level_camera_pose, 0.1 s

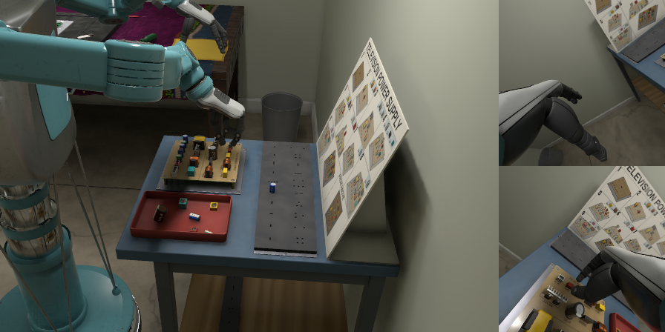R -37 590 979, 0 100 1, 99 0 -13, 3, tips 14 33 124, 16 59 125, 7 43 66. L -122 484 1292, 0 100 0, -99 0 -11, 96, tips 15 12 123, 21 -106 124, 4 -106 125. Base. Camera 654, 1 56 83, 100 -2 0
R491648495500600501599500487003t500500500i500500500m500500500 L469621573500600500401500489096t500500500i500500500m500500500 B500500500

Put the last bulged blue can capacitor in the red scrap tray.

R484643494500600501597500476006t501498500i499502500m500500504
